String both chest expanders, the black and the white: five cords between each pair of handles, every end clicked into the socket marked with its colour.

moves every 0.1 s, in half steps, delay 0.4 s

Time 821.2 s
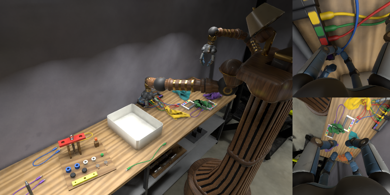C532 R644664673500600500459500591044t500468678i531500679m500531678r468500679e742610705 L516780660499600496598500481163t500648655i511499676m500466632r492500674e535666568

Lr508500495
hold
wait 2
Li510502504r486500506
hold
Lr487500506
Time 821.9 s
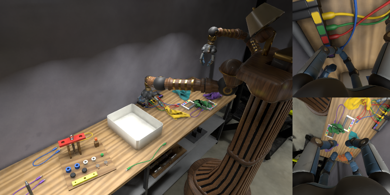C532 R644664673500600500459500591044t500468678i531500679m500531678r468500679e742610705 L516778660499600496598500481163t500648655i510498675m500466632r495500672e535665568

hold
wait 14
L502498498502508500500
L504500497502518500500
L504502497504526499500
L502502498504530499500e502504498
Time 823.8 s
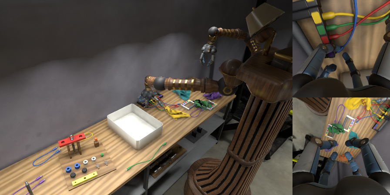C532 R644664673500600500459500591044t500468678i531500679m500531678r468500679e742610705 L516778660499600496598500481163t500648655i519500679m500466632r481500679e535665568

L501506496504526499500
L502510498502516500500
L502514498
L502512500500502500500
hold
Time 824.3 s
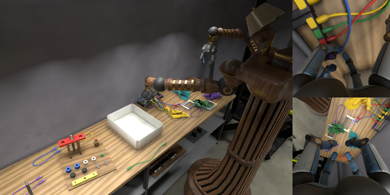C532 R644664673500600500459500591044t500468678i531500679m500531678r468500679e742610705 L516778659499600499593500464163t500648655i519500679m500466632r481500679e534665566

hold
hold
L502498498
hold
hold
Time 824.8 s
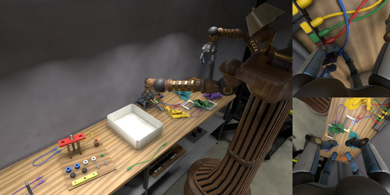C532 R644664673500600500459500591044t500468678i531500679m500531678r468500679e742610705 L516782660500600500590500456163t500648655i519500679m500466632r481500679e535667566

hold
Li496500500r504500500
hold
Li496500500
hold
Li496500499r503501500
Li495500499r504501499
Li494499498r506501499
